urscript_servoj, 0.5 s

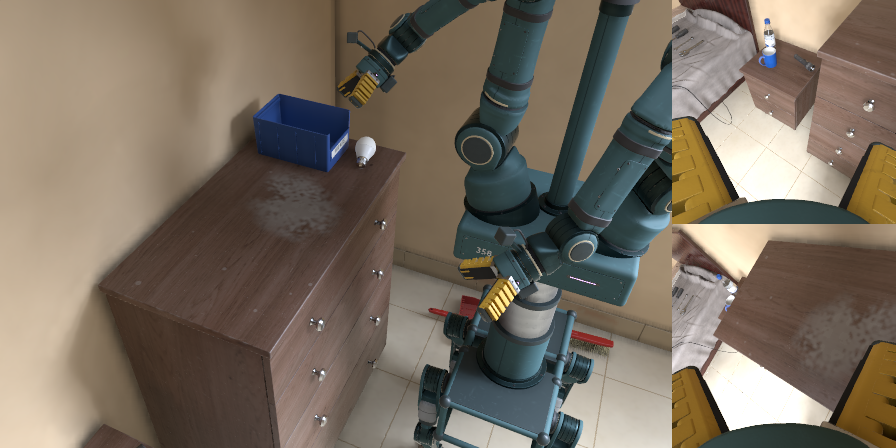R joints 96 -32 -13 144 68 52 84, 102 -496 500, 61 -48 -63, -76 -58 -30, 87. L joints -44 32 -20 138 148 37 -8, 452 -95 379, 51 -69 -52, -85 -49 -19, 87. Torso joints 231. Camera 1223 6 1173, -69 -33 -65, -43 91 0
servoj([1.6797, -0.5510, -0.2314, 2.5172, 1.1858, 0.9070, 1.4748]) # right
rq_move(1) # right
servoj([-0.7683, 0.5657, -0.3558, 2.4009, 2.5918, 0.6543, -0.1393]) # left
rq_move(1) # left
set_torso([0.231])

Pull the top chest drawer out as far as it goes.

servoj([-0.8543, 0.9402, -0.3163, 2.2585, 2.7283, 0.8982, -0.3012]) # left
rq_move(18) # left
